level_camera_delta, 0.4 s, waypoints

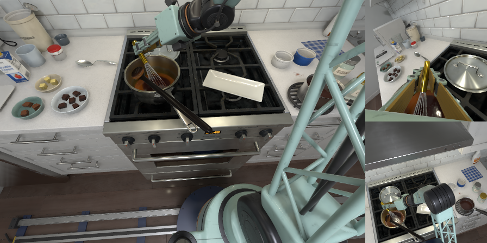R -163 373 578, -75 57 34, 62 42 67, 20. Camera 523, 0 84 53, 100 0 0

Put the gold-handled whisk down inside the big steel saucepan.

R500500500500500500528
